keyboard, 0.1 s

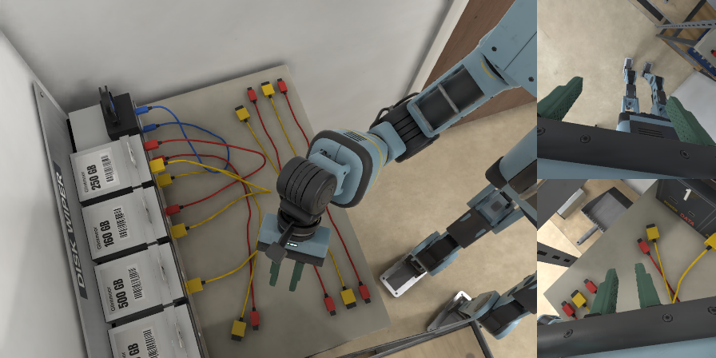R 25 909 158, -15 82 -55, -97 -1 26, 24. L 472 645 -75, 0 100 0, -66 0 75, 110. Camera 1030, 0 93 36, 100 0 0

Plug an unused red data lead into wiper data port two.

R> d16 f10 s2 q7
